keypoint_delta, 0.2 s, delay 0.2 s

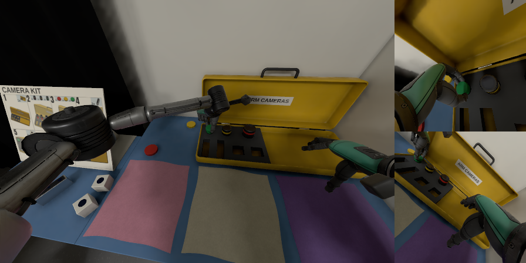R 331 339 204, -2 98 21, -2 -21 98, 96, tips 15 -12 123, 21 106 124, 4 106 125, -13 107 122, -28 104 102. L 47 389 442, 0 100 0, 21 0 -98, 30, tips 15 -24 125, 24 -68 125, 6 -70 125, -10 -43 56, -22 -42 51. Base. Head 8 30. Camera 1207, -2 69 73, 100 3 0

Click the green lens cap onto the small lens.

R500500500t500500500i500500500r500500500 L500505500497499515503499486t503472491i497515496m500513496r500500500l500500500 B500500500 E500500
